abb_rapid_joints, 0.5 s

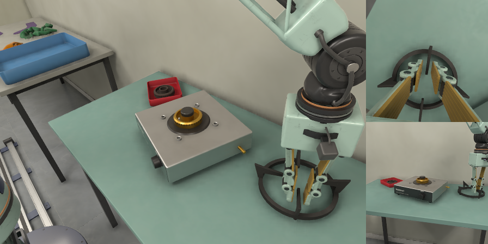R joints 47 60 74 0 47 105, 686 -696 54, 0 0 -100, -48 88 0, 24. Torso joints 143. Camera 278 -829 565, 48 64 -60, 75 -66 -11
MoveAbsJ [46.7,59.5,73.6,-0.1,46.9,104.6], vmax, fine, tool0;
g_MoveTo 23.7;
Set_torso [142.9];

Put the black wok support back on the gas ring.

g_MoveTo 0.0;
